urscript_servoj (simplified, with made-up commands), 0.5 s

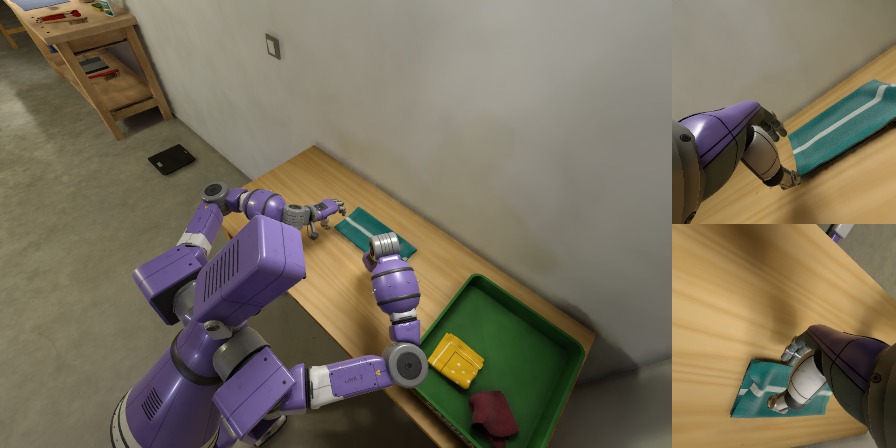R joints 125 39 -71 97 84 -87 -107, 620 -129 904, 79 -1 -62, -57 39 -73, 60, tips 15 10 124, 21 84 125, 4 85 125, -13 85 121. L joints 122 46 -80 118 34 -77 73, 620 114 897, 38 -2 -92, -92 3 -38, 60, tips 15 -9 124, 21 -84 125, 4 -84 125, -12 -84 122. Torso joints 248. Base. Camera 100 -363 1778, 46 41 -79, 70 -71 3
right: servoj([2.1838, 0.6887, -1.2405, 1.6914, 1.4620, -1.5210, -1.8640])
right: rq_move(96)
right: set_thumb([0.015, 0.010, 0.124])
right: set_index([0.021, 0.084, 0.125])
right: set_middle([0.004, 0.085, 0.125])
right: set_ring([-0.013, 0.085, 0.121])
left: servoj([2.1360, 0.8068, -1.3991, 2.0674, 0.5935, -1.3372, 1.2808])
left: rq_move(95)
left: set_thumb([0.015, -0.009, 0.124])
left: set_index([0.021, -0.084, 0.125])
left: set_middle([0.004, -0.084, 0.125])
left: set_ring([-0.012, -0.084, 0.122])
set_torso([0.248])
set_base([0.000, 0.000, 0.0000])

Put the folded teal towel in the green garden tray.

right: servoj([2.1794, 0.6976, -1.2189, 1.6898, 1.4806, -1.5058, -1.8222])
left: servoj([2.1489, 0.7976, -1.3929, 2.0677, 0.6156, -1.3641, 1.2753])
left: rq_move(94)
left: set_index([0.021, -0.085, 0.125])
left: set_middle([0.004, -0.085, 0.125])
